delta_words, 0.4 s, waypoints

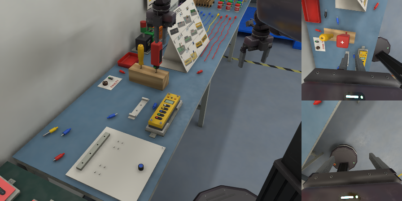R 446 559 957, 0 100 0, 94 0 33, 110. L 37 454 961, 0 100 -1, 90 0 -43, 22. Base. Camera 1493, -1 63 78, 100 1 0

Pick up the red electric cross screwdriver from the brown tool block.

R right 0 L left 23 down 4 away 57 tipaway 0 B500500500
